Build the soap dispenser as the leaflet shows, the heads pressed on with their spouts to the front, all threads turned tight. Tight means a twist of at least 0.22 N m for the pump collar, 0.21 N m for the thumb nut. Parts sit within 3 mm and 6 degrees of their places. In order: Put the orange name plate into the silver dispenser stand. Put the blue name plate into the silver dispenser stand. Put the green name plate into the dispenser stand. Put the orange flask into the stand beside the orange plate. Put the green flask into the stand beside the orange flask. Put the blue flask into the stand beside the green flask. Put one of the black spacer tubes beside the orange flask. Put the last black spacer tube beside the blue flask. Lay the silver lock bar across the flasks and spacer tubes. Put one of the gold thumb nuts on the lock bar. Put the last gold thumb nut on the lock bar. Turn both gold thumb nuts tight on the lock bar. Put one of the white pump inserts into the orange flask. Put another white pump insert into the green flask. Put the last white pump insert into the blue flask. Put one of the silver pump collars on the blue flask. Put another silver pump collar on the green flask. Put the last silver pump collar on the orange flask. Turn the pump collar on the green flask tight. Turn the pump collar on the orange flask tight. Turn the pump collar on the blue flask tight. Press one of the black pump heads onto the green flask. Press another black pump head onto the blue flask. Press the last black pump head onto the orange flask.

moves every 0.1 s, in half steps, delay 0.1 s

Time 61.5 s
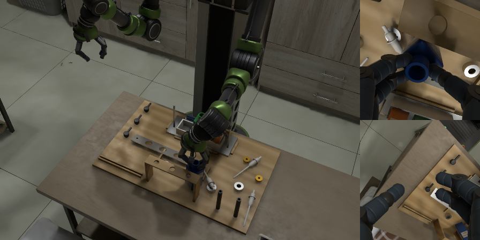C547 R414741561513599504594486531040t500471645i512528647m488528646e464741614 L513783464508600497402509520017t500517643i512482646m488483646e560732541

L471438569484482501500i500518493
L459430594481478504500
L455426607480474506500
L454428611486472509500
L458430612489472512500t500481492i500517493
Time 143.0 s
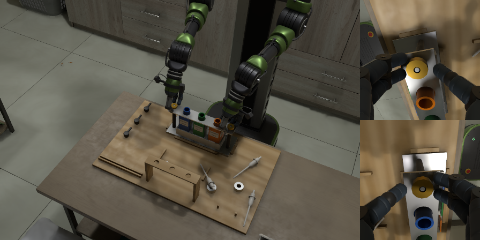C547 R494782534503600504541495591033t500474645i512525647m488525647e524715630 L549782505504600504429505430034t500526646i512475647m488475646e611715585

hold
hold
L503498505
hold
hold
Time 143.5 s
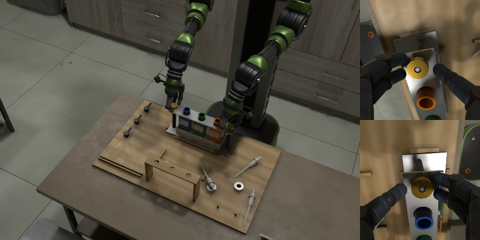C547 R494782534503600504541495591033t500474645i512525647m488525647e524715630 L549782506504600504429505430034t500526646i512475647m488475646e611715585

hold
hold
R501498504500502500500t500504500i500495500m500495500 L500500502500502498500t500495500i500506500m500504501
R501498504502506500500 L498500502500506498500
R501498504502508500500t500504500i500495500m500495500 L498498502500508500500t500495500i500506500m500505500
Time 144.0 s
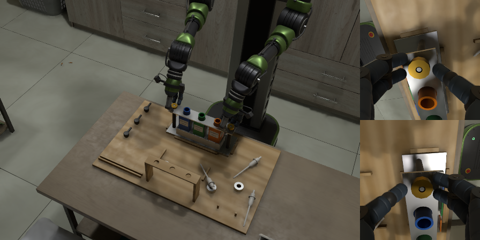C547 R494782534503600505543495590027t500478645i512521647m488521647e524715630 L549782506505600504428506431026t500522646i512480647m488478647e611715585

R500498502502512500500t500501500i500499500m500499500 L500498502500512500500t500497499i500503499m500503499
R500498502500522500500t500507498i500494498m500494498 L500498502500522500500t500489496i500509497m500509497
R500498502500540500500t500502500i500498500m500498500 L500498502500540500500t500488496i500510497m500509497
R501500504500572500500t500507498i500494498m500494498 L500498502502570500500t500491497i500508497m500506498
R499500504500600500500t500515494i500489496m500488496 L501498504502600500500
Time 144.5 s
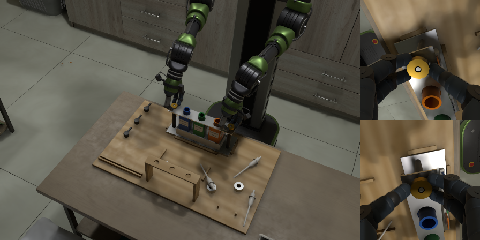C547 R494782534504600505562494579021t500480645i512518646m488518646e524715629 L549782506506600503415506448019t500518645i512481647m488483646e611715583

R499500504500622502500t500520491i500485495m500484494 L501498504502622500500
R499498504500630502500t500518493i500489497m500486495 L501498504500630502500t500492497i500509497
R501498504500632502500t500514495i500491498m500487496 L501496504502632502500t500490497i500510497m500506499
R501498504500632502500t500510497i500495498m500490497 L501496504502632502500t500490496m500507498
R501498504500632502500t500509497i500495498 L501496504502634502500i500511497
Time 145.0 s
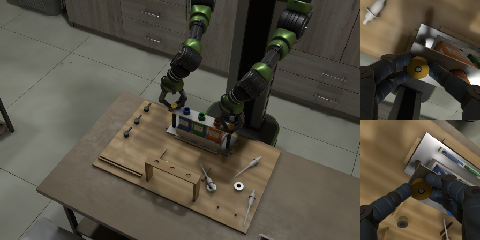C547 R494782535506600500600494498018t500482644i512515646m488518646e525710619 L549782507506600498407506536019t500518644i512481646m488483646e608710574

R501498504502632500500t500508497i500496498m500491497 L501498504502634502500
R501498504502632500500t500508498i500496499m500492498 L502498502502632500500
R501498504500632500500t500509497i500495499m500491497 L502496502502632498500
R501498504500632500500t500508498i500496499m500492498 L502496502502632498500t500491497i500510497m500506498
R501500504500632500500 L502496502502634498500
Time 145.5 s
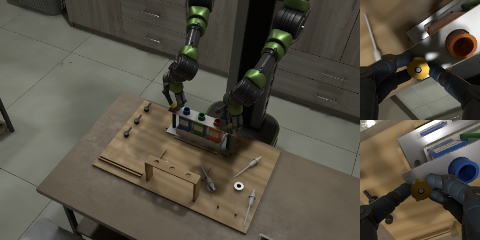C547 R494782535503600495555494417019t500481644i512516646m488518646e520701605 L550782507501600495477505597019t500518644i512482647m488483646e599700562

R501500504502632498500t500507498i500497499 L502496502502632500500
R501500504502632500500t500508497i500496499 L502496502500634500500
R501498504500632500500 L502496502500632500500i500509497m500505498
R503500505500632500500t500509497i500495499m500491497 L501496504498634498500t500491497
R502500502500632500500 L502496502498632498500
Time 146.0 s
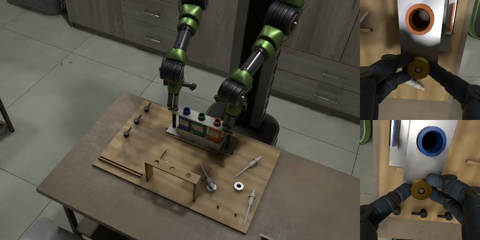C547 R495782535497600495454495411019t500482644i512516646m488518646e514695599 L550782506495600497574505567019t500518644i512482647m488483645e590694559

R502500502500632498500t500508497 L500498502498634498500m500505499
R502500502498632500500 L500498502498634498500
R502500502498632500500i500496498 L500498502498634498500
R502500502498632500500t500507498i500496499 L500498502498634500500
R502500502498632500500 L500498502498634500500
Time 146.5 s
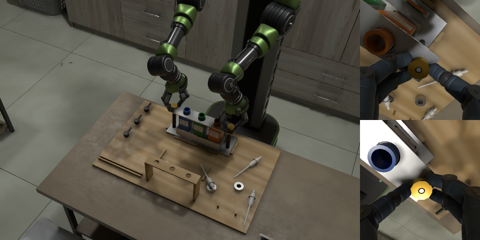C547 R495782534495600500403495478019t500482644i512516646m488518646e512702609 L550782506495600502599506487019t500519645i512482646m488484646e592701569

R502500502498632500500t500508498 L500498502498634500500
R502500502498632500500 L500498502498634500500t500492498i500508498m500503499
R500500502498634502500 L500498502498632500500i500507498
R500500502498634502500 L500498502498632502500t500492498
R500500502498634502500t500506498i500496499m500492498 L500498502498632502500t500493498i500506498m500502499
